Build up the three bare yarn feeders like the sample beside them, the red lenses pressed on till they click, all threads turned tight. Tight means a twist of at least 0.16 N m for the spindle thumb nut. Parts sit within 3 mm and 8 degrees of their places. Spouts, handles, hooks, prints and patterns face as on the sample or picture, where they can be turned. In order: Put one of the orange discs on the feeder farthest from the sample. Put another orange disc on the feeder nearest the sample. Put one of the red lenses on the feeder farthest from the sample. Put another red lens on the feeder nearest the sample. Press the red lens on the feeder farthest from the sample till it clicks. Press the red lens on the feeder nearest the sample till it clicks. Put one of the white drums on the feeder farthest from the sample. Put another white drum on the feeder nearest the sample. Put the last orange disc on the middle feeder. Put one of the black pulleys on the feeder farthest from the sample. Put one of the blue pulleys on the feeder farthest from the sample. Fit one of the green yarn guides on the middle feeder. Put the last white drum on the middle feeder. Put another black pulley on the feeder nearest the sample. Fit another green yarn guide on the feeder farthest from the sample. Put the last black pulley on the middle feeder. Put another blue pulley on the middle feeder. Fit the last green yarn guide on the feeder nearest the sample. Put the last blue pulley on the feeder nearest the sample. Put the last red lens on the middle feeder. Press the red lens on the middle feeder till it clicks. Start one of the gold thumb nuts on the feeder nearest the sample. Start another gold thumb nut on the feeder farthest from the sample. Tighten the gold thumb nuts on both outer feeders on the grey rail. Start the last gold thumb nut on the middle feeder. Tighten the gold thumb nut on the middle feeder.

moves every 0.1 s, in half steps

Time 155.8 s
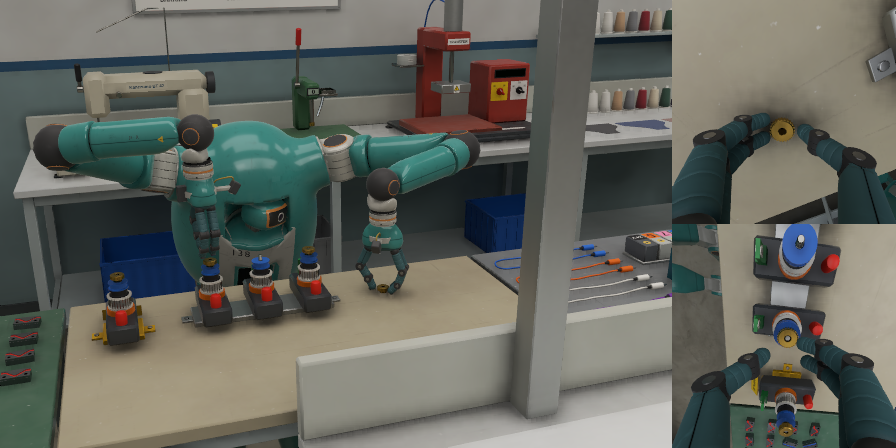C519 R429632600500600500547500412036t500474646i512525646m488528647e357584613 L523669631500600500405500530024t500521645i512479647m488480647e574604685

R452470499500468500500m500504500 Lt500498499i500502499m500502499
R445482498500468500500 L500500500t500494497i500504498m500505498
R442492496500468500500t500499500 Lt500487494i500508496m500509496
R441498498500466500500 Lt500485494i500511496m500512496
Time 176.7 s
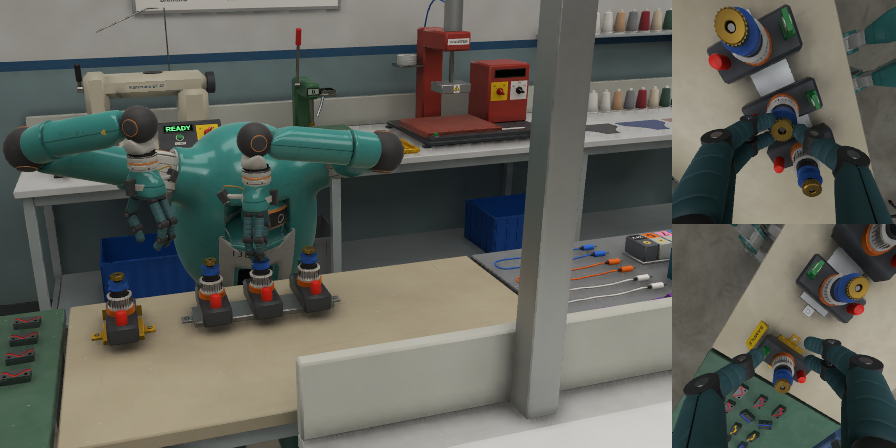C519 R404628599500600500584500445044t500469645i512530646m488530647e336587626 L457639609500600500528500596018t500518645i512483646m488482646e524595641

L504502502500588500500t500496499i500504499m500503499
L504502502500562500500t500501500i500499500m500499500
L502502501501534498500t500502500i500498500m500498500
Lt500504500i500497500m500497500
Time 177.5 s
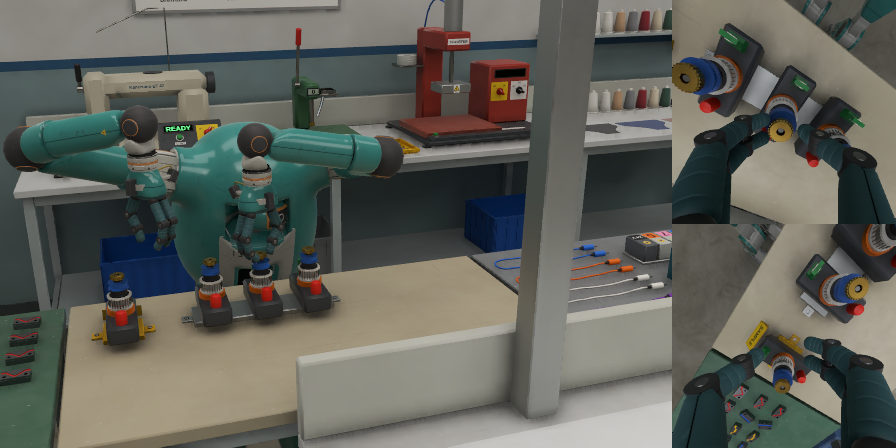C519 R404628599500600500584500445044t500469645i512530646m488530647e336587626 L458640609500600500570500571030t500524645i512477647m488476647e524597640

L500500500500454500500e501490503
L499500502499412502500
L497498501499394502500
L497500501502390501500e496484503
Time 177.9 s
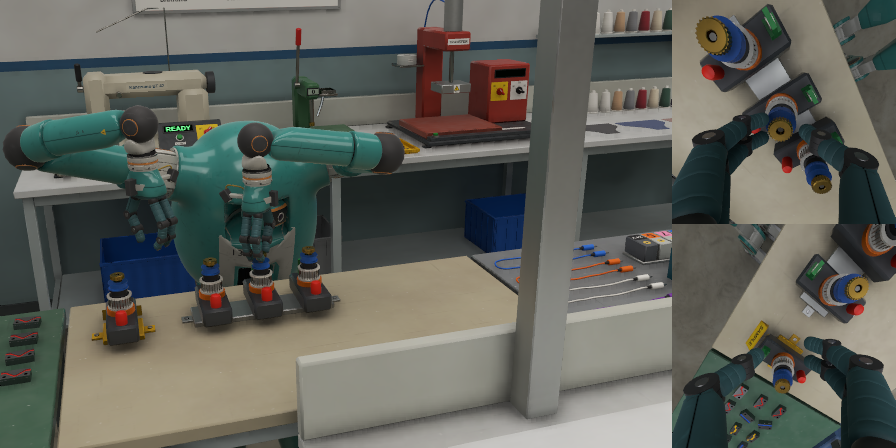C519 R404628599500600500584500445044t500469645i512530646m488530647e336587626 L458640609500600500523500597033t500525645i512476647m488476647e524595641

L496500498500390500500
L498500499500390500500
L498500499499390502500
L496500498499390502500e497480505
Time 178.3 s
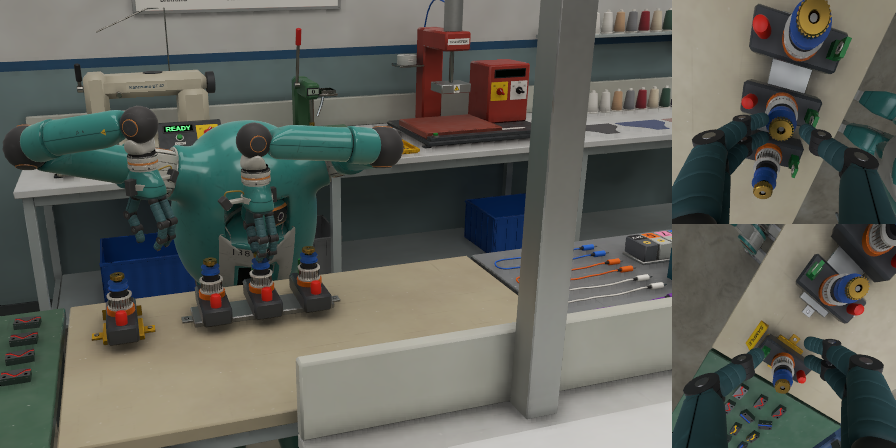C519 R404629599500600500584500445044t500469645i512530646m488530647e336586626 L457640609500600500443500582033t500525645i512476647m488476647e524592642

L499500497500390500500
L499498497500388500500
L499498497499388502500
L499500497499390502500e498478508
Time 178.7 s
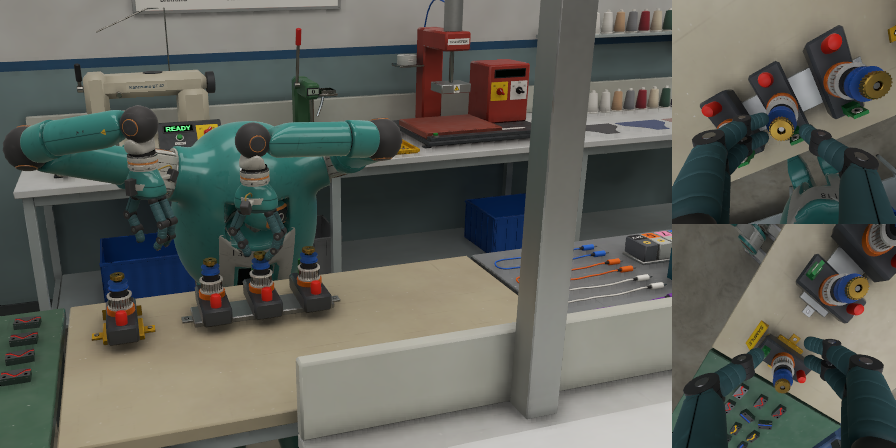C519 R404628599500600500584500445044t500469645i512530646m488530647e336587626 L457640609500600500401500513033t500525645i512476647m488476647e523588643

L501500498500390500500
L502498496500390500500
L502498496499388502500
L501500498499390502500e497476510
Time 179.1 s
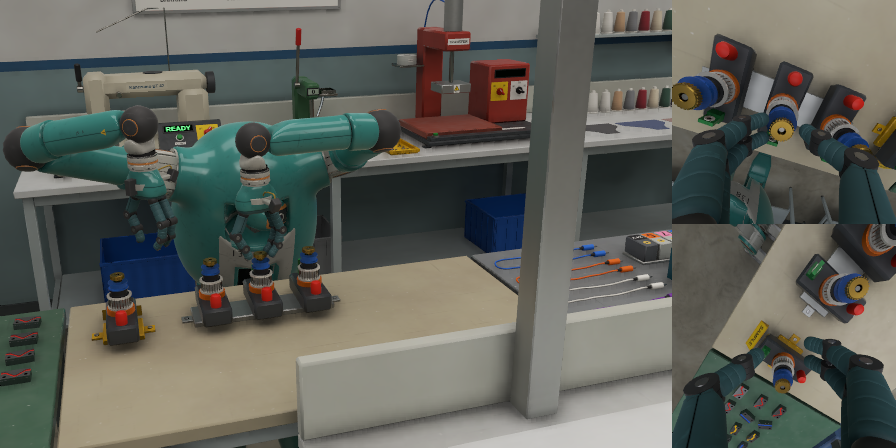C519 R404628599500600500584500445044t500469645i512530646m488530647e336587626 L457639608500600500424500435033t500525645i512476647m488476647e523583644

L502500501502390501500
L503500499502390501500
L503500499499390502500
L502500501499390502500
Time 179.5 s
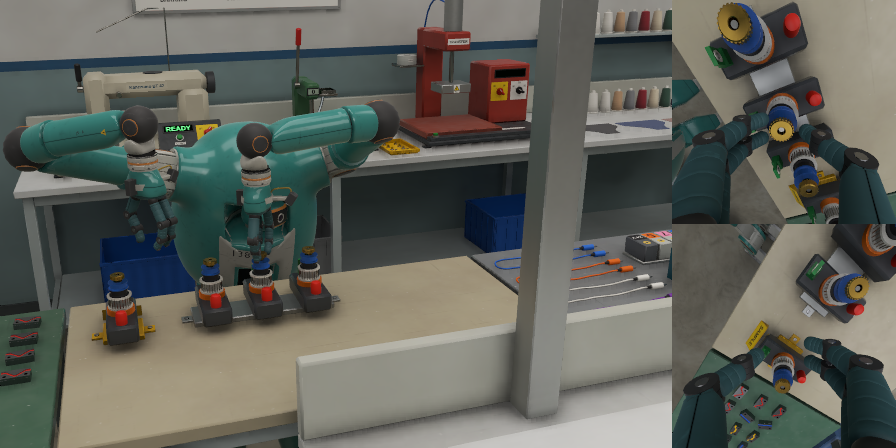C519 R404628599500600500584500445044t500469645i512530646m488530647e336587626 L457640608500600500487500401033t500525645i512476647m488476647e522578646

L502500501500390500500e492472512
L502500501500390500500
L502498501499392502500
L502500501501390503500
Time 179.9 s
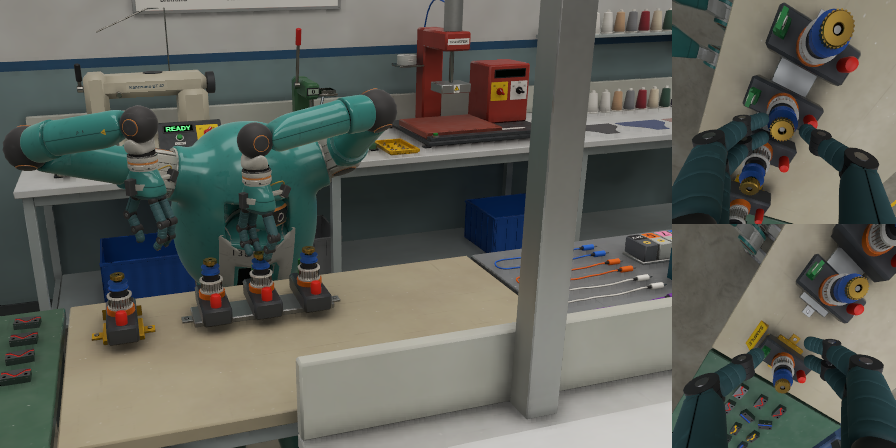C519 R404628599500600500584500445044t500469645i512530646m488530647e336587626 L458640608500600499572500430033t500525645i512476647m488476647e520573649

L501500503502390501500e486470515
L499500502500394500500t500496500i500505500m500505500
L499498502500412500500t500490500i500506500m500506500
L499500502499438502500i500506500
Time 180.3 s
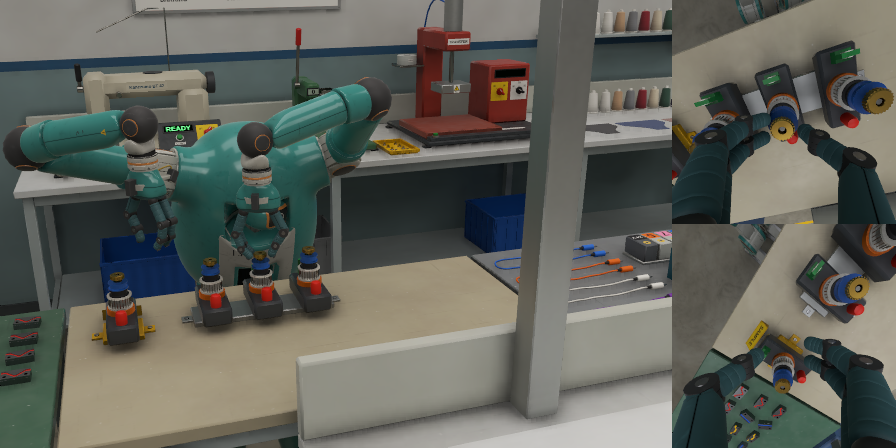C519 R404628599500600500584500445044t500469645i512530646m488530647e336587626 L458640609500600500600500500026t500522645i512479647m488479647e517567652

L500500500499468502500t500495500i500506500m500506500
L500500500500490500500t500501500i500501500m500506500
Lt500494498i500505498m500505498
Lt500487495i500510496m500508496
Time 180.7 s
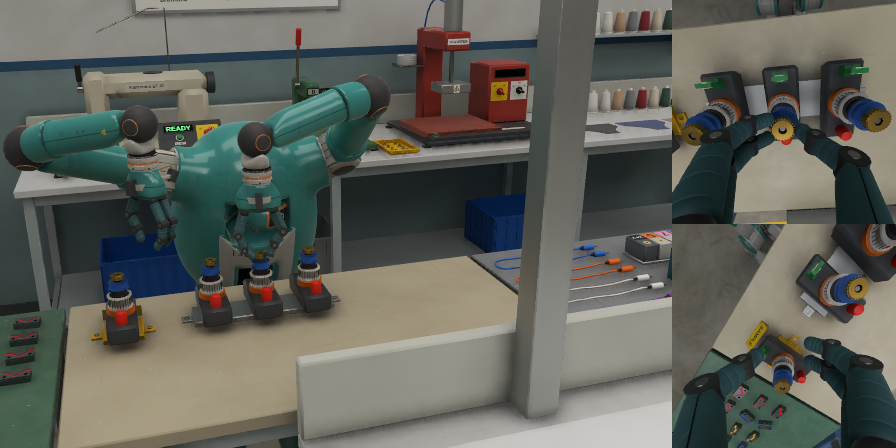C519 R404628599500600500584500445044t500469645i512530646m488530647e336587626 L458639609500600500599500515021t500520646i512481647m488482647e517566653

L502500501500508500500t500486495m500507497
L500500500500546500500
L501500498501588498500m500508497
L499500497501606498500i500509497
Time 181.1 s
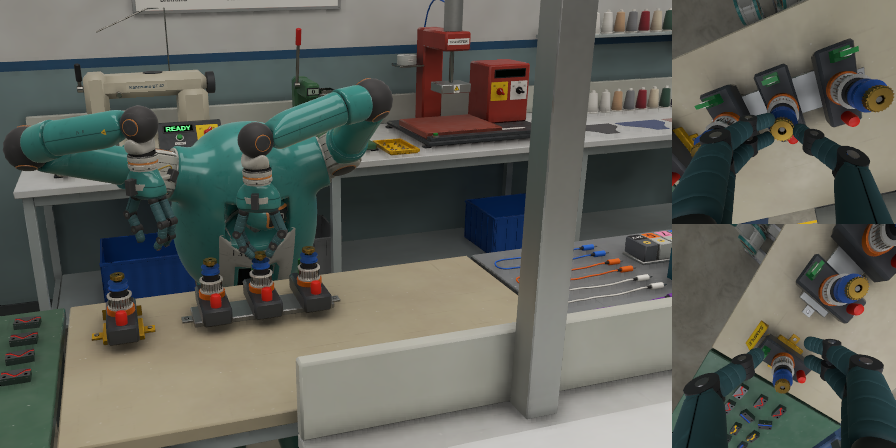C519 R404628599500600500584500445044t500469645i512530646m488530647e336587626 L458640609500600500598500480019t500518645i512482647m488482646e519569651

L499500497500610500500t500487495m500509497
L499500497500610500500
L499500497500610500500t500486494i500511496m500509497e507522490
L498500499499610497500m500510497
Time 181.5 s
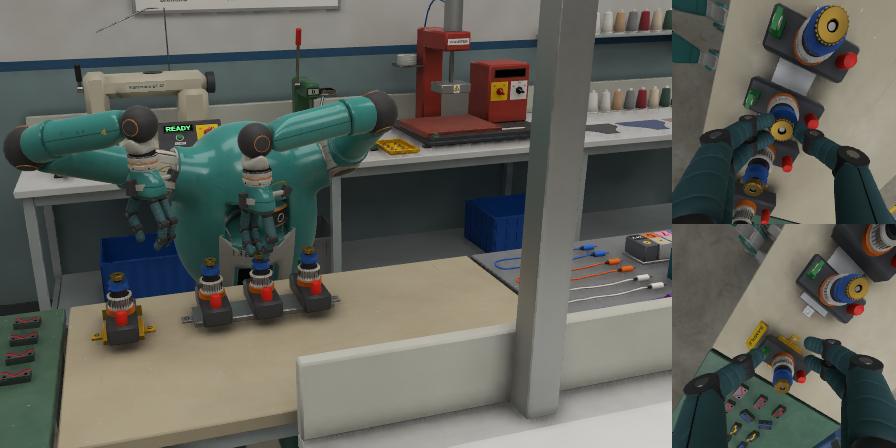C519 R404629599500600500584500445044t500469645i512530646m488530647e336587626 L458640608500600500552501415019t500518645i512482647m488482646e521575648

L498500499498612499500t500486494
L498500499500610500500
L497500501501610498500t500485494i500512496
L497502501499610497500m500511496
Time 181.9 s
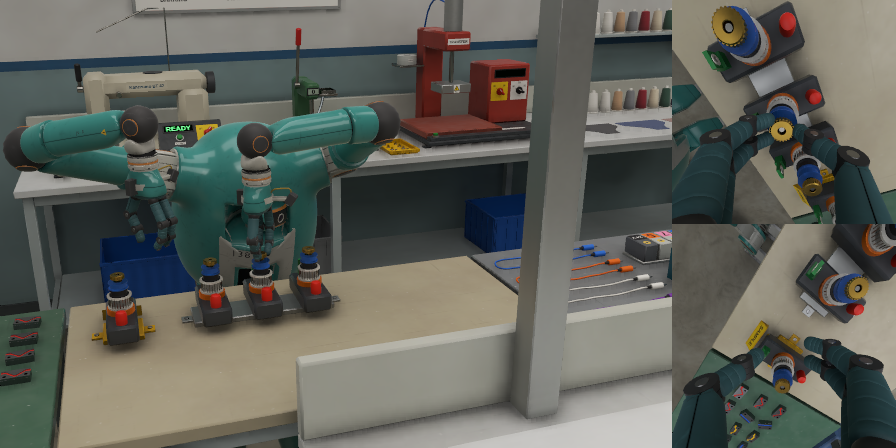C519 R404628599500600500584500445044t500469645i512530646m488530647e336587626 L457640608500600500472500404019t500518645i512482647m488482646e522580646

L497502501500612500500
L497500501500610500500m500512496e504514495
L499500502500610500500
L498502504498610499500t500484493i500513495
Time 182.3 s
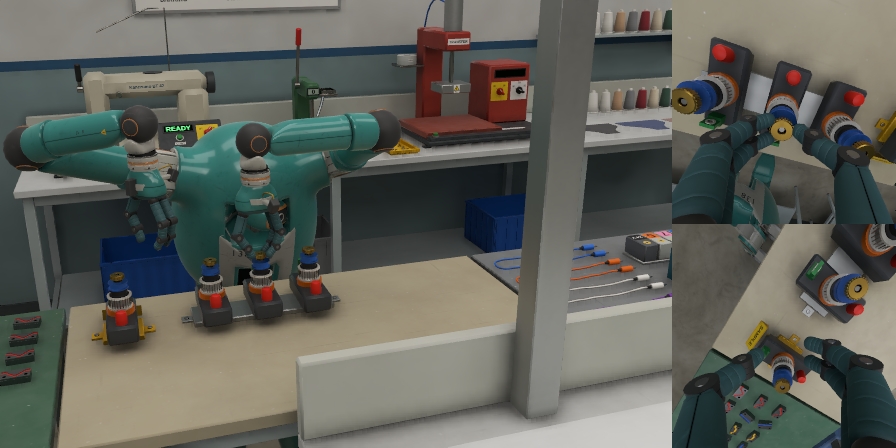C519 R404628599500600500584500445044t500469645i512530646m488530647e336587626 L457640608500600500410500457019t500518645i512482647m488482646e523584644

L498502504500612500500
L500500504501610498500
L501502503500608500500
L501502503500612500500
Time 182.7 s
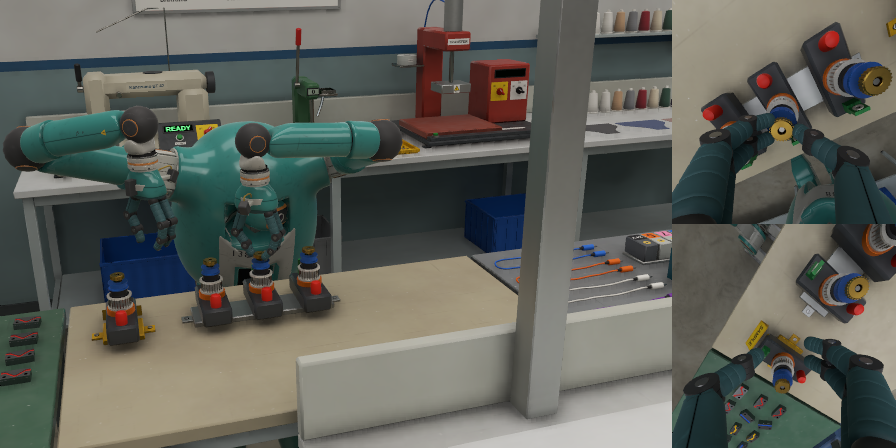C519 R404629599500600500584500445044t500469645i512530646m488530647e336587626 L457640609500600500407500538018t500517645i512482646m488482646e523589642

L501500503500612500500e502512496
L503502504500610500500
L503502504500610500500
L504502502501610498500
